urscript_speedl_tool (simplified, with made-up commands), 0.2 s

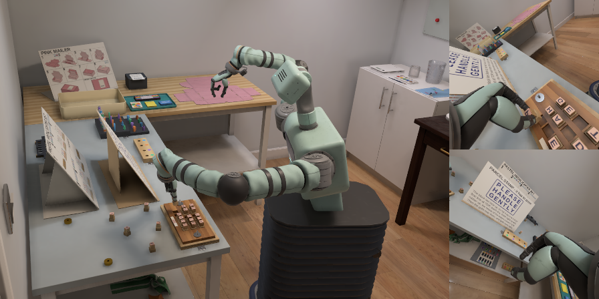R 8 666 1888, 0 100 0, -100 0 -5, 10, tips 13 23 104, 13 55 105, 5 36 62. L -135 885 1391, 24 97 -8, 36 -16 -92, 4, tips 13 -27 104, 13 -50 105, 6 -37 56. Base. Camera 970, 2 44 90, 100 -5 0

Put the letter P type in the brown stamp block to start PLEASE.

right: speedl(in_tool([0.000, 0.000, 0.000, 0.00, 0.00, 0.00]), a=5)
right: rq_move(221)
right: set_thumb([0.000, 0.000, 0.000])
right: set_index([0.000, 0.000, 0.000])
right: set_middle([0.000, 0.000, 0.000])
left: speedl(in_tool([-0.013, -0.011, 0.086, -0.10, 0.02, -0.01]), a=5)
left: rq_move(255)
left: set_thumb([0.006, 0.000, 0.003])
left: set_index([0.000, 0.000, 0.000])
left: set_middle([0.000, 0.000, 0.000])
set_base([0.000, 0.000, 0.00])
